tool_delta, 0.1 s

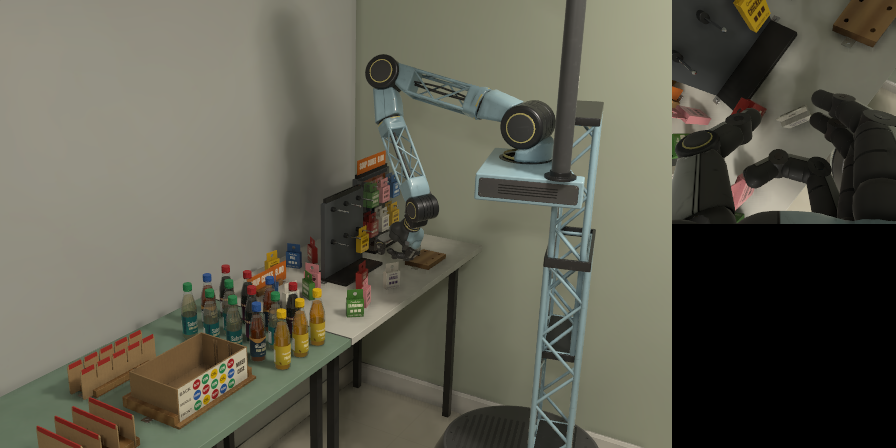R 201 964 2592, -27 77 58, 95 30 5, 62, tips 0 -41 176, 30 42 178, 0 44 178, -30 -25 119. Base. Camera 1901, 0 31 95, 100 0 0

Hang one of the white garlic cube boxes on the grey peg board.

R498500502t500500500i500500500m500500500r500500500 B500500500
